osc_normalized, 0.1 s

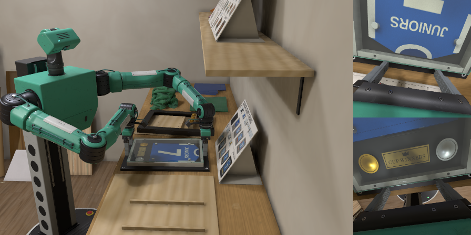R 316 189 44, -3 -1 -100, 54 -84 -1, 110. L 646 401 43, -2 0 -100, -54 84 1, 110. Base. Camera 1427 -986 831, -53 77 -36, 83 57 -1

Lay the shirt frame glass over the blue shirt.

[0.000, 0.000, 0.000, 0.000, 0.000, 0.000, -1.00, 0.000, 0.000, 0.000, 0.000, 0.000, 0.000, -1.00, 0.000, 0.000, 0.000]
